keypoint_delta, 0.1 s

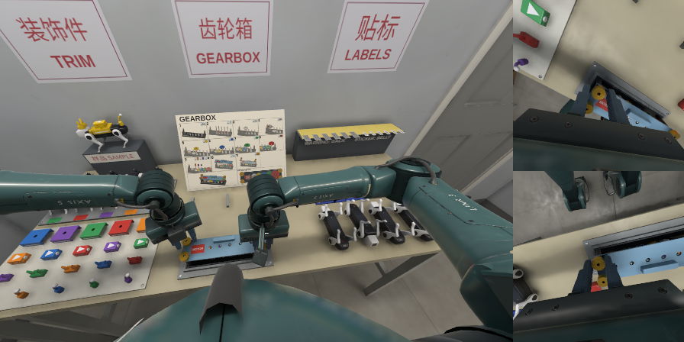R 15 457 211, 0 100 0, -99 0 -13, 23. L -195 458 223, 0 100 0, 88 0 47, 31. Base. Head -8 42. Camera 538, 0 67 74, 100 0 0

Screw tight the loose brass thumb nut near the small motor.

R501500500474500486522499513 L500500500482500519518500481 B500500500 E500499
